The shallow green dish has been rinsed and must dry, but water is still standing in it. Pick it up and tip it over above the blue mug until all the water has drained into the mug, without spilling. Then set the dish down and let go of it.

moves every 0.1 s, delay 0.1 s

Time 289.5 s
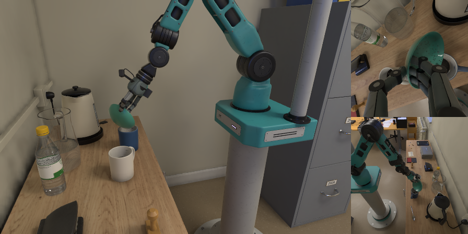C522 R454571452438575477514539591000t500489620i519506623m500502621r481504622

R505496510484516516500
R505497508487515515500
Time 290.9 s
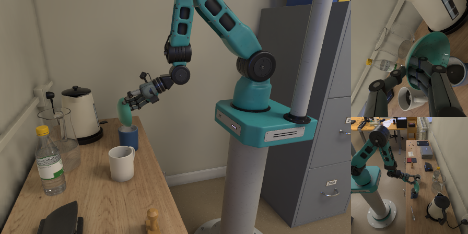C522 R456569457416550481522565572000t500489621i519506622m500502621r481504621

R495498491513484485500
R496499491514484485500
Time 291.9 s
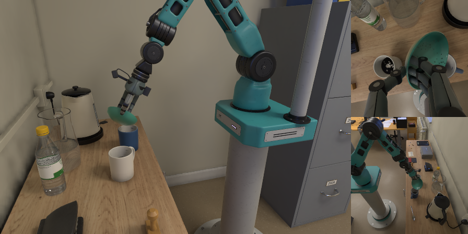C522 R457572442457589485484509598000t500489621i519506622m500502621r481504621

R511503473515478498500
R512504473514478499500
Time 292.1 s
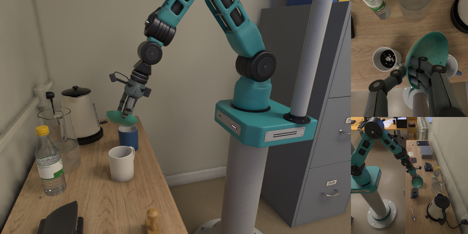C522 R459573437462592489469499595000t500489621i519506622m500502621r481504621

R513504474514478501500
R514504474514478502500
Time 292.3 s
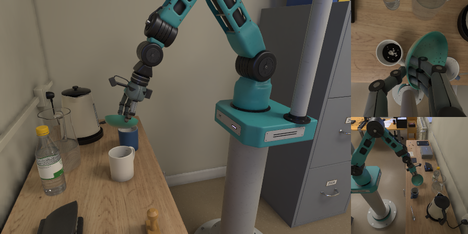C522 R462574431464593492454490588000t500489621i519506622m500502621r481504621

R514504474513478503500
R514505475513479504500
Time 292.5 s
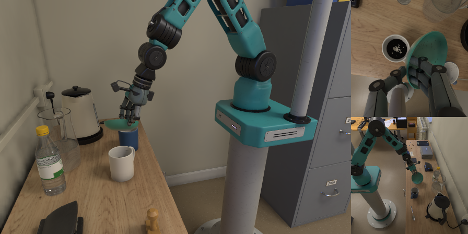C522 R465575426463593495440480578000t500489621i519506622m500502621r481504621

R515506476513479506500
R516506476512478507500
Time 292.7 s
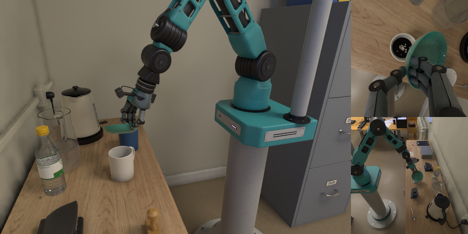C522 R468576420460592498430471565000t500489620i519506622m500502621r481504621

R516507478511478507500
R515507478510478508500
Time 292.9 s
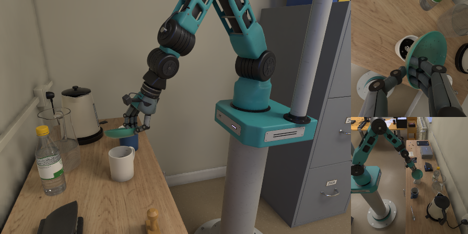C522 R471577416456590499422462550000t500489620i519506622m500502621r481504621

R516507479509477509500
R516506480508477509500
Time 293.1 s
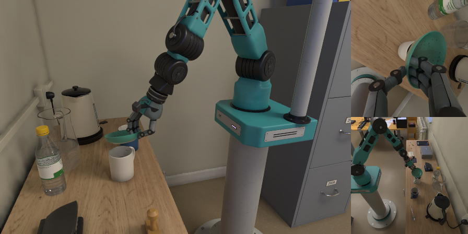C522 R474579411451587498417454533000t500489620i519506622m500502621r481504621

R516507482507477510500
R516508483506477510500t500526484r500487494
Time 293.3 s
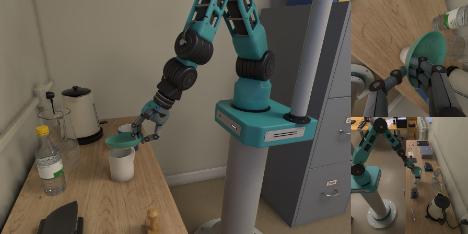C522 R477580407446584493416447516000t500489620i519506622m500502621r481504621

R516510484505477510500
R515513485504477510500
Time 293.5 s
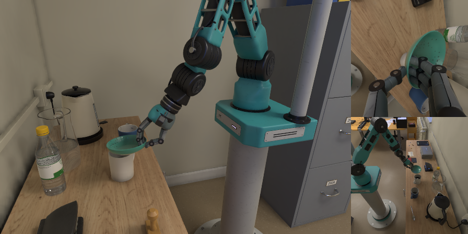C522 R481582403442580487419441499000t500489620i519506622m500502621r481505622

R514517487503477510500r500485492
R513520490502477510500
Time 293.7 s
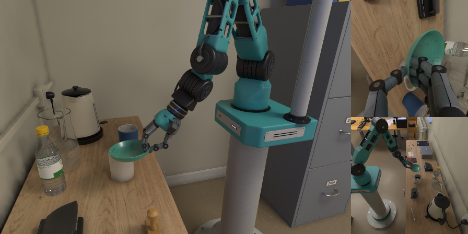C522 R484585400439576479425436484000t500490620i519506622m500502622r481505622

R511525492501477509500
R508531493501477506500
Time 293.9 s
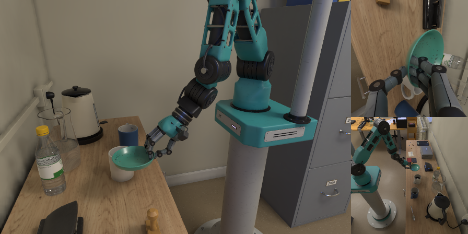C522 R487590397438572469434431470000t500490620i519506622m500502622r481505622

R504538496500478503500
R501542498499482500500
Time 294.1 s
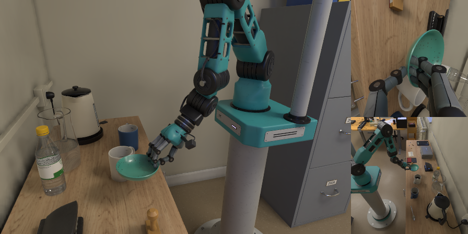C522 R489597396442571460442429459000t500490620i519506622m500502622r481505622

R499537499499489499500
R499529499
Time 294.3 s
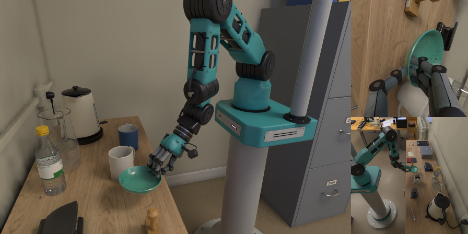C522 R489606395447571453447429453000t500490620i519506622m500502622r481505622

R500520500
R500513500
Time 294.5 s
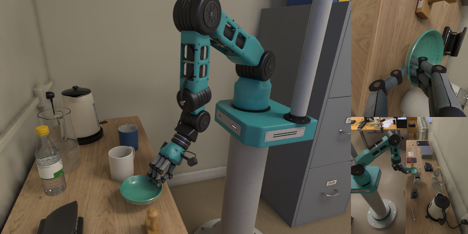C522 R489612395448571452448429452000t500490620i519506622m500502622r481505622

R500509500t500525484i500484492r500484492
R500507500
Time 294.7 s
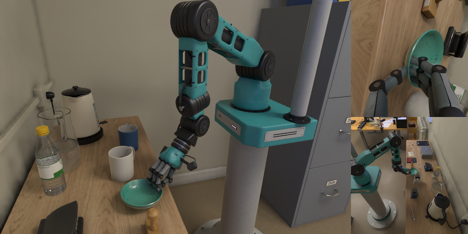C522 R489614395448571452448429452000t500490620i519506622m500502622r481505622

hold
hold
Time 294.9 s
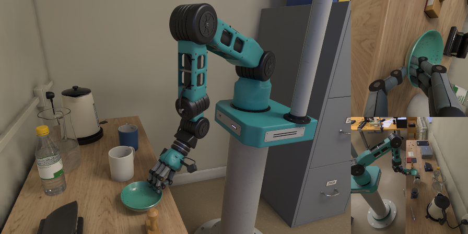C522 R489615395448571452448429452000t500490620i519506622m500502622r481505623

hold
R500500500t500513493i500491496m500495497r500492496
